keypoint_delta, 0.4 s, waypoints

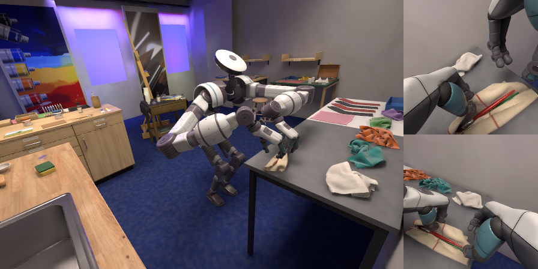R 324 495 824, 20 95 25, 76 1 -65, 40, tips 22 28 153, 30 88 155, 6 88 155. L 436 548 907, 3 100 -3, -67 4 74, 0, tips 22 -48 154, 32 -64 155, 5 -60 154. Base. Camera 1407, -3 41 91, 100 8 0

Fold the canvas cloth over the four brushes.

R500500500497500503504500497t500500501i500500500m500500499 L504507497504501494510498487t502479492i498515494m501505497
